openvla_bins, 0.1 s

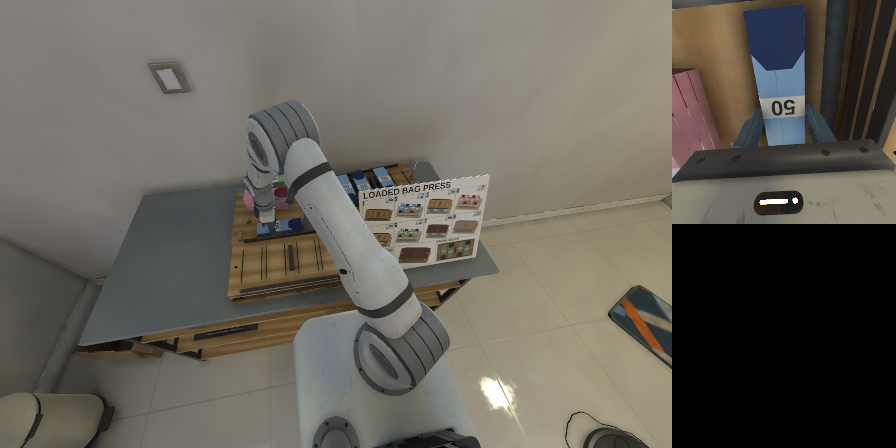R -241 8 901, 0 60 80, 17 79 -59, 53. Base. Head -10 53. Camera 755, 0 -60 -80

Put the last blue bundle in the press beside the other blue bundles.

128 128 128 128 128 128 111 128 128 128 128 128
